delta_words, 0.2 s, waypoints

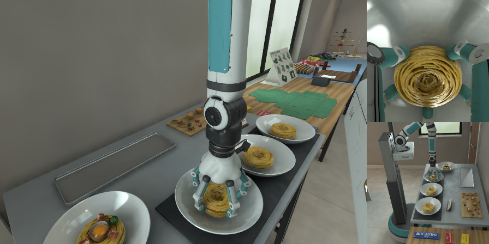R 82 419 367, 0 100 0, -28 0 -96, 93, tips 0 -54 146, 51 -17 146, 32 44 146, -33 45 146, -52 -17 147. Base. Camera 456, -1 46 89, 100 3 0

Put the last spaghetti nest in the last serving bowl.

R right 0 close 3t500499500i500501500m499500500r499500500l500499500 B500500500
